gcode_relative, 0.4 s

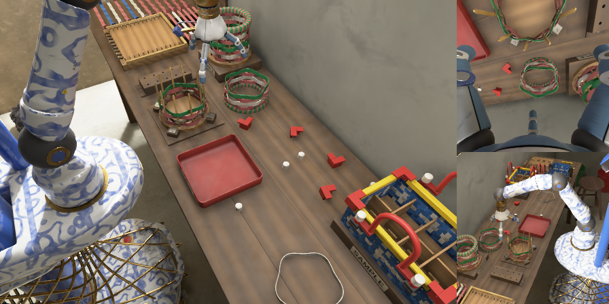R 541 148 191, 3 -1 -100, 71 71 1, 142, tips 0 -96 137, 86 50 135, -83 48 138. Base. Camera 195 -593 757, 29 56 -77, 88 -48 -1

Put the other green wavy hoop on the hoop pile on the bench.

G91 G1 X-80.5 Y12.7 Z-0.8 A0.3 B-0.1 C12.3 S142.1
M100 (index) -1.0 -0.4 0.6
